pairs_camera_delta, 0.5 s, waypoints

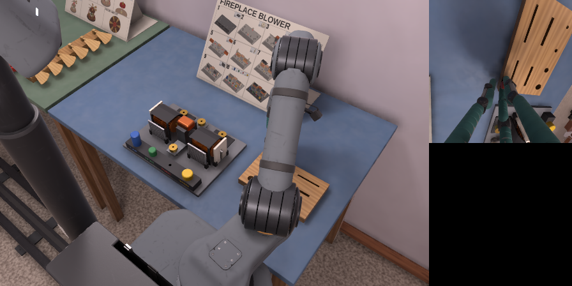R 179 18 1165, -12 77 63, 34 63 -70, 21. Base. Camera 940, -3 -65 -76

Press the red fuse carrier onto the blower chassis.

position x=-56 y=-6 z=-53 rotation rx=+1.9 ry=+10.0 rz=-3.8 grip=-9 | base forward=+0 left=+0 turn_left=+0.0
